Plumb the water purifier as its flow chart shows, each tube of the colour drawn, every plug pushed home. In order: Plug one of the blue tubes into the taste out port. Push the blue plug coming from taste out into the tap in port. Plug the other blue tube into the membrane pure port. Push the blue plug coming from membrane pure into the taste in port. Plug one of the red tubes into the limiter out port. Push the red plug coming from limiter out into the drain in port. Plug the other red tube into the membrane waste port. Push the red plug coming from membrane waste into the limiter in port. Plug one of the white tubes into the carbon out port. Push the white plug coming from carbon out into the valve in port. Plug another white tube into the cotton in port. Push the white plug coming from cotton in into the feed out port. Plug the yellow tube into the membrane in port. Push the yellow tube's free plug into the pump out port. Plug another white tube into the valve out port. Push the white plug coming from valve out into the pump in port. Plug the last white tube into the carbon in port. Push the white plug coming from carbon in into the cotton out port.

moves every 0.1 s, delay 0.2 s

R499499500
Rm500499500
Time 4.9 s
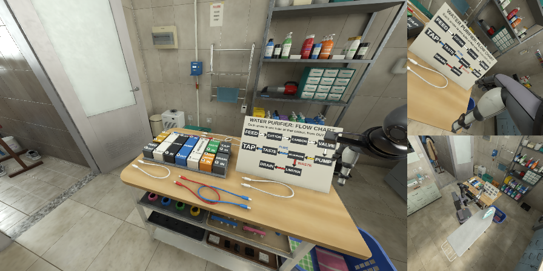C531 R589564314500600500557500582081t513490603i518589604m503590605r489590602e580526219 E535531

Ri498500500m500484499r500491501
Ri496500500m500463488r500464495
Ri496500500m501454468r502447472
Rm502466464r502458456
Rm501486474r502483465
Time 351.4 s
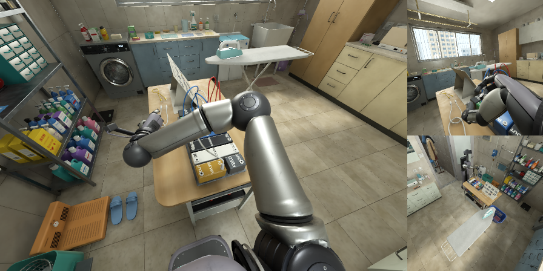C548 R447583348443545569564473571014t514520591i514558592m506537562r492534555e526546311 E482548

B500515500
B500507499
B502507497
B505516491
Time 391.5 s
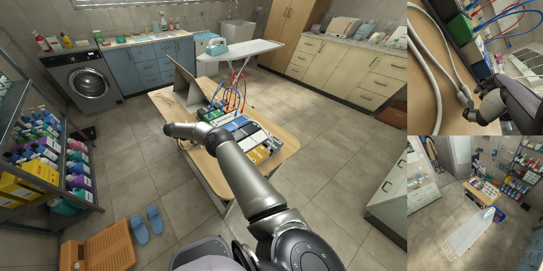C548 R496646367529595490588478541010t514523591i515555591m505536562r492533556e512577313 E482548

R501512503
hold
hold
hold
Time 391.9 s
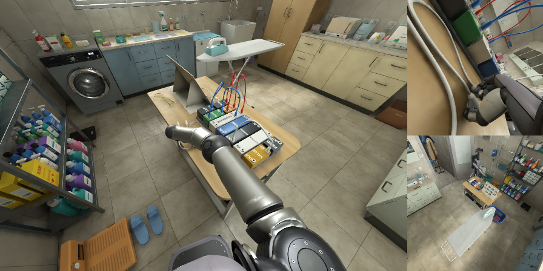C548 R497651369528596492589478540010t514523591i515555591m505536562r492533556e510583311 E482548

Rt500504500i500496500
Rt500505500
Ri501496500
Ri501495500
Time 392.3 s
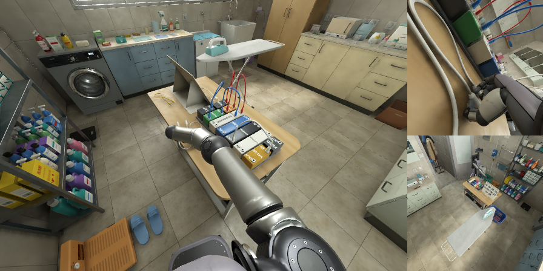C548 R497651369528596492589477541007t514525590i515554591m505536562r492533556e510583311 E482548

hold
R500501499t501497500i499500500
Rt501500499i500498499m500500499r500500499
Rt501504498i501496498m500500497r500500497
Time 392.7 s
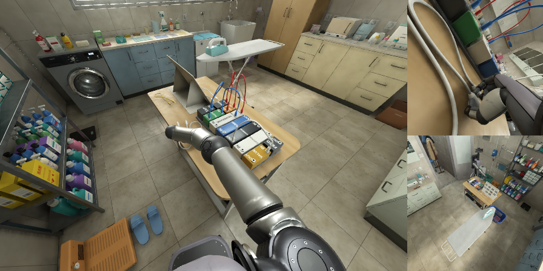C548 R497651369528596492589477540003t514528591i515550592m505536562r492533556e510583311 E482548

Rt500505498i501495498
Rt500505498i501494498m500500497r500500497
Rt500506498m500500497
Rr500500498
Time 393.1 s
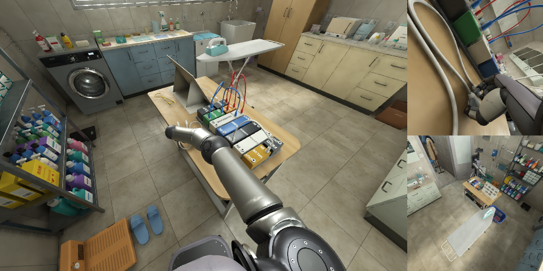C548 R497651369528596492589477540003t515527590i515550591m506536560r492534553e510583311 E482548

Ri501494497m500500497r500500498
Rr500500498
R500499500500500500500
Rt501506497m500500498r500501498
hold
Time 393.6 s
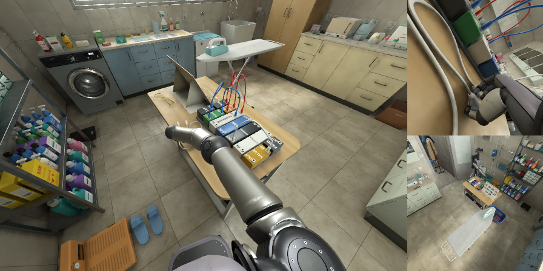C548 R497651369528596492589477540003t514528590i515550591m506536556r492534550e510583311 E482548

R500500499
Rt501505498i501495498m500501499r500501499
Rt500502499i500498499
Rt500499500i500501500m500500501r500500501
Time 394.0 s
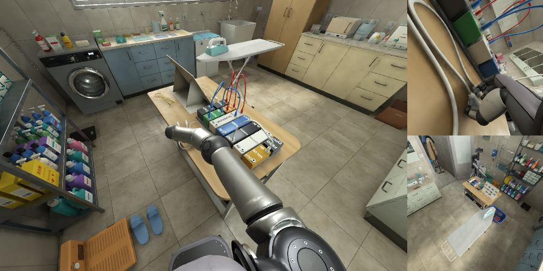C548 R497651369528596492589477541003t515528590i515550591m506537554r492534548e510583311 E482548

Rt500498500i500502500m500499501r500499501
Rt500496500i500503500
R500499499t500495501i500504500
Rt499490501i498512500m500500503r500500503
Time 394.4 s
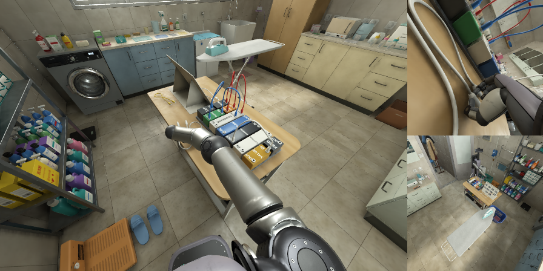C548 R497651369528596492589477541005t515527590i515551591m506537554r492535548e510583311 E482548

Rt499490501i498512500m500500505r500499505
Rt499491501i499507500m500500505
Rt499494500m500500504r500500503
Rt499495500m500500503r500500502
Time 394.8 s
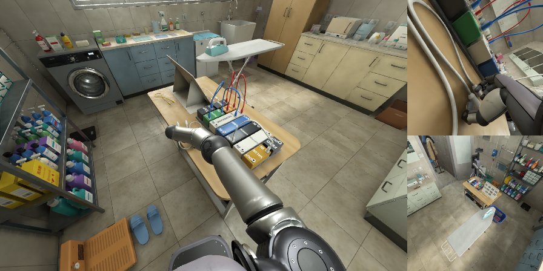C548 R497651369528596492589477540018t514519590i514561591m506536557r492534551e510583311 E482548

Rt500496500
Rt500498500i500498500r500500501
Rt501502500i501495500m500500501
hold
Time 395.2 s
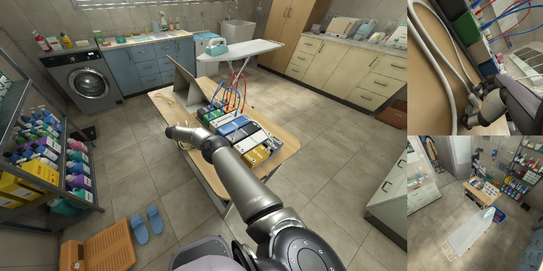C548 R497651369528596492589477540023t513514590i514563591m506536562r492533555e510583311 E482548

Rt501503500i501495500
Ri500495500
Rt501503501i500495500
Rt501504501i500495500
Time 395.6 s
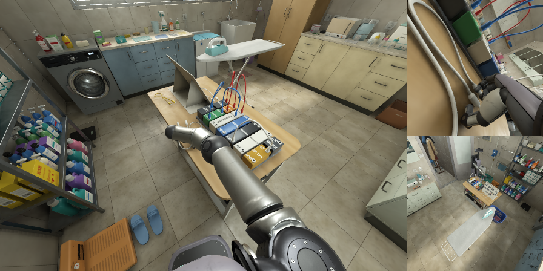C548 R496651369528596492589477540019t513516590i515558591m506536562r492534555e510583311 E482548

Rt501504500i501495500
Rt501505500i501495500
Rt501504500i501495500
Rt500504500i500495500
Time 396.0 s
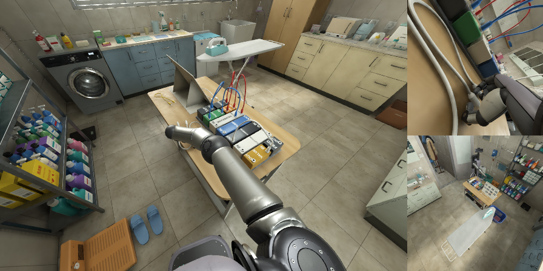C548 R496651369528596492589477541012t514520590i515552592m506536562r492534555e510583311 E482548

Rt500504500i500495500
Rt499500500i500499500
Rt500502499i500497498m500500499
Rt501505498i501495496m500500497r500500498
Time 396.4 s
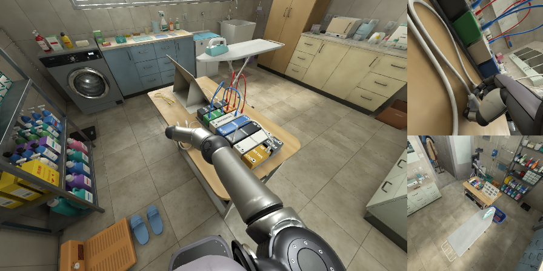C548 R497651369528596492589477540005t514524590i515547592m506536562r492534555e510583311 E482548

Rt501506497i501494496
Rt501506498i502493497m500500497r500500497
Rm500500497
Rr500500498
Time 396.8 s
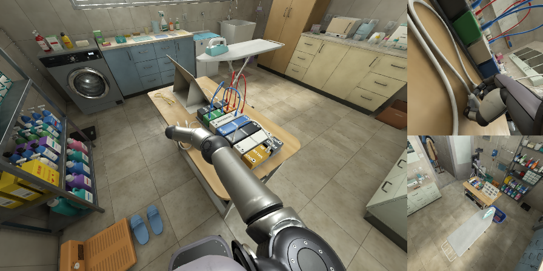C548 R497651369528596492589477540004t515525590i515547592m506536560r492534554e510583311 E482548

Ri500493496m500500497r500500498
hold
Rm500500497r500500498
hold
